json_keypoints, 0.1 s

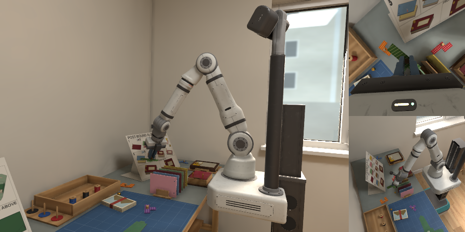R 537 -23 979, 40 -30 -86, -61 -79 -1, 12. Camera -40 1089 1277, 37 -93 -6, -93 -37 3
{"arm": {"points": [489.0, 13.5, 1082.7, 547.1, -9.9, 979.0, 527.3, -35.4, 978.7]}}

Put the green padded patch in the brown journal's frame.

{"arm": {"points": [461.8, -17.8, 1096.3, 510.3, -55.4, 992.7, 495.6, -69.0, 992.7]}}
